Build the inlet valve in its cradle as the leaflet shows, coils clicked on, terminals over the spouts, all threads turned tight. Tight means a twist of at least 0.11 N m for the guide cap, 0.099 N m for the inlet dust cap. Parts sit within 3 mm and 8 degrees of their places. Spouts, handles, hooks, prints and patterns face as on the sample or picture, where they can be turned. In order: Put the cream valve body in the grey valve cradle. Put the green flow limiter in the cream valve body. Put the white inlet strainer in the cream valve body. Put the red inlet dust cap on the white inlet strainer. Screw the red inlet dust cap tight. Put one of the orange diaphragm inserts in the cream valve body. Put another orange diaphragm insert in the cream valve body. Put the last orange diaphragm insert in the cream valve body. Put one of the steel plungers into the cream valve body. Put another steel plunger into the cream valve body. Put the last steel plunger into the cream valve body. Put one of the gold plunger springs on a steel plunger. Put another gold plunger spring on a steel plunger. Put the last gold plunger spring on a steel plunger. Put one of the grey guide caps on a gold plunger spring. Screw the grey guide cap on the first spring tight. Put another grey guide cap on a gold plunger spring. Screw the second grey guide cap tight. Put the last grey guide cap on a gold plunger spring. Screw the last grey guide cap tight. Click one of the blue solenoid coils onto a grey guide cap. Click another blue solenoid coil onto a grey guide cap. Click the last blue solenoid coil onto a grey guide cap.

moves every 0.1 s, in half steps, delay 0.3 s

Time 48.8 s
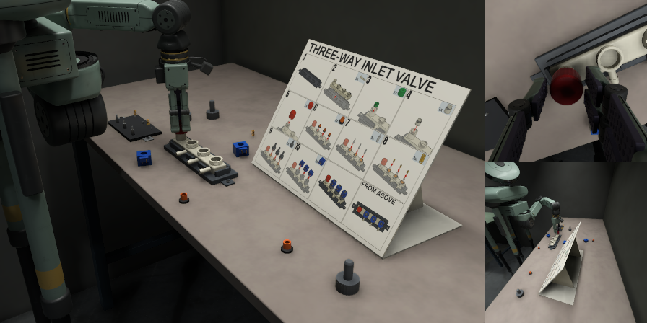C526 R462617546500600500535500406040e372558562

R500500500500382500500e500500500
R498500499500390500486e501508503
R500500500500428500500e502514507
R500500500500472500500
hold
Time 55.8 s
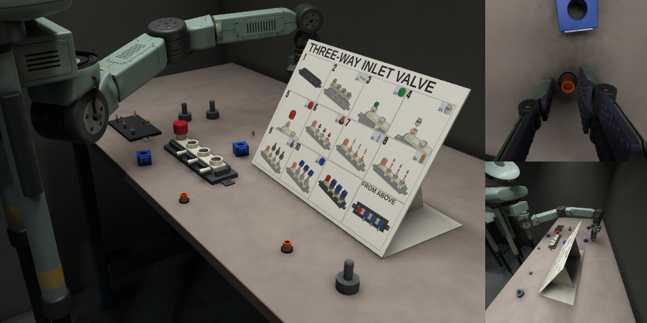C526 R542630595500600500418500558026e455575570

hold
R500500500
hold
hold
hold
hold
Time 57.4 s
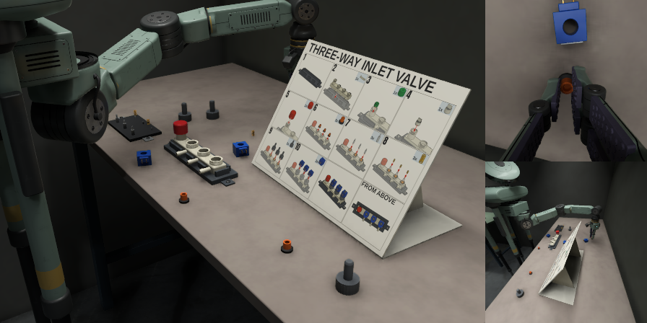C526 R536620590501600501418500558011e446568573

R419480433
R418484430
R419488433
R417490432
R417492432e428484492
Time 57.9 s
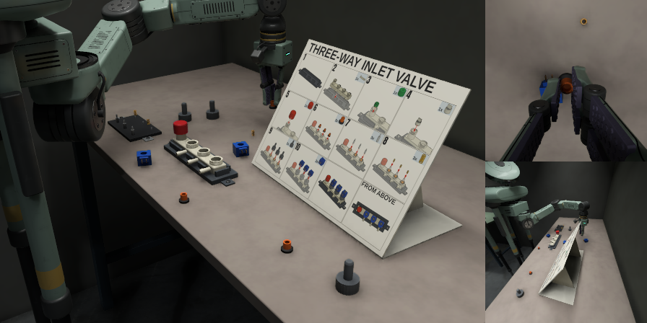C526 R513613571501600501418500557011e423562576

R418494430e429484490
R416498429
R417502432
R417506432
R421512433
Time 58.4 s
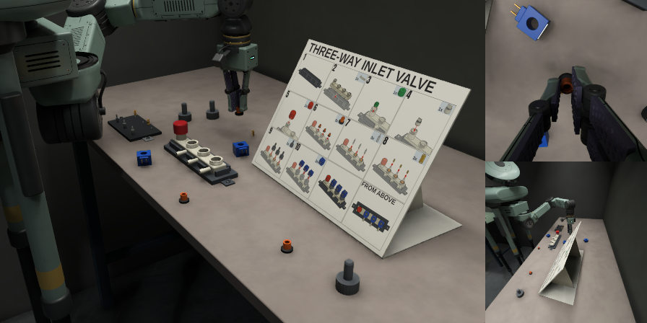C526 R493611554501600501418500557011e403559574

R428518441
R443524453e457506488
R466524470
R486518486
R497510497
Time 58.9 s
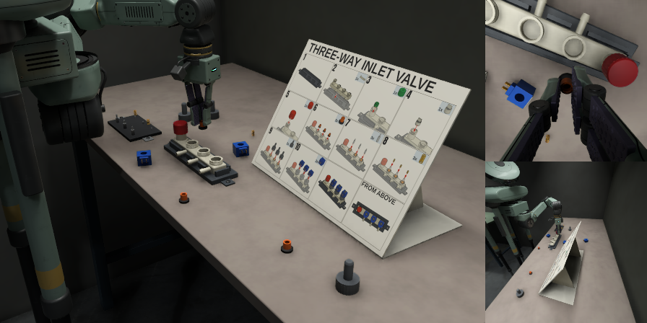C526 R472614537501600501418500557011e388560570

hold
hold
hold
R500506500
R499512502
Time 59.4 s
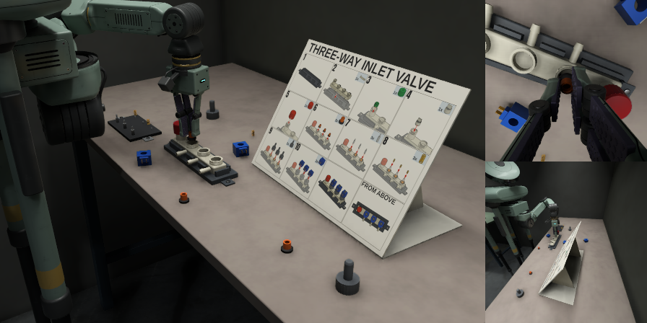C526 R469617535500600500418500558011e386561570

R499514502
R500512500
R500512500
R500512500
R500514500
R500516500
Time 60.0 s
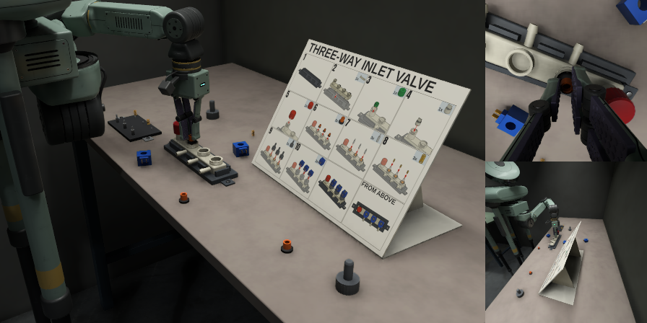C526 R469620535500600500418500558011e386562571

hold
hold
hold
R500504500
R500500500500502500510
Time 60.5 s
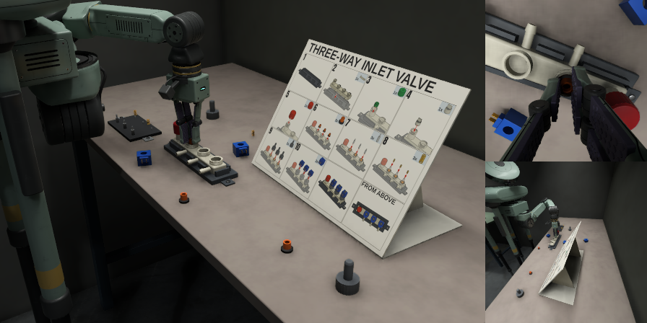C526 R469622535500600500418500557011e386563571

R500500500500502500508
R500500500500500500500
hold
hold
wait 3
R500498500
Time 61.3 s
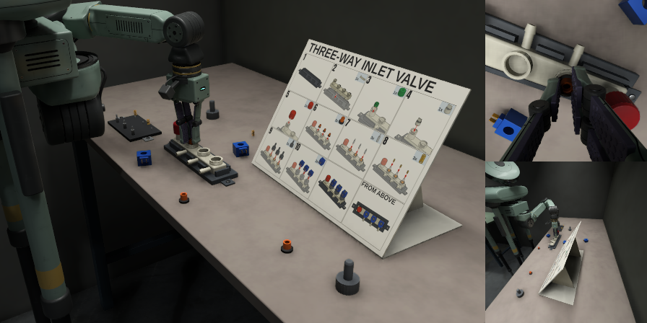C526 R469622535500600500418500558015e386563571

R500484500
R503470497500500500507
R513462477
R526462454
R542472430e590480517
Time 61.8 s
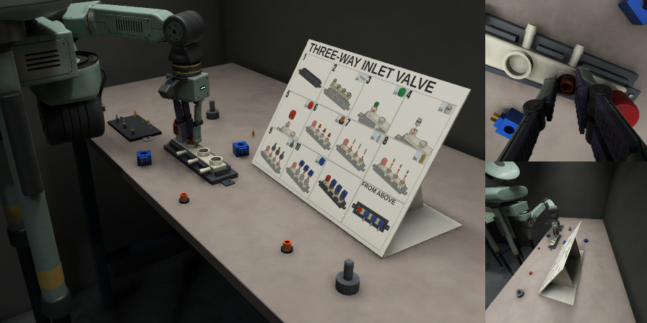C526 R469620535500600500418500558019e386562571

R550482414e618486517
R555494406e635496515
R556502404e645508508
R551512410e636514498
R546520419498498499500e616504487
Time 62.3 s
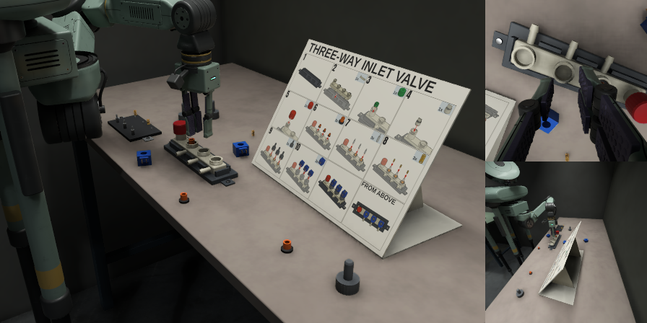C526 R479612518500600501418500558026e412556574

R531524448e581518490
R514524473e549536501
R506516490e524530505
hold
hold
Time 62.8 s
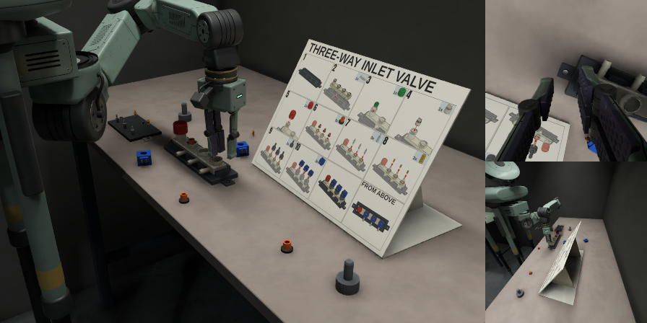C526 R490616499500600500418499557026e439560572

hold
B498500500
B490501500
B475501499
B460501498
